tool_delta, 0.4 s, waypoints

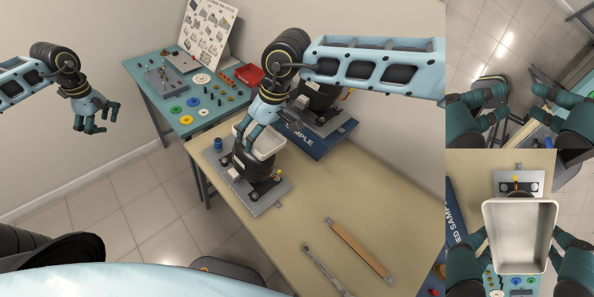R 97 374 321, -5 100 4, -80 -1 -60, 85, tips 19 -50 132, 19 51 132, -19 51 132, -19 -50 132. L -379 432 406, 0 100 0, 33 0 94, 28, tips 19 22 109, 19 -22 109, -19 -22 109, -19 22 108. Base. Camera 1393, 0 81 59, 100 0 0

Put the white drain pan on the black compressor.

R500502502508494500485t500510501i501484501m501482501r501514501 L500500500500500500499t500501500i500500500m500500500r500500500 B500500500
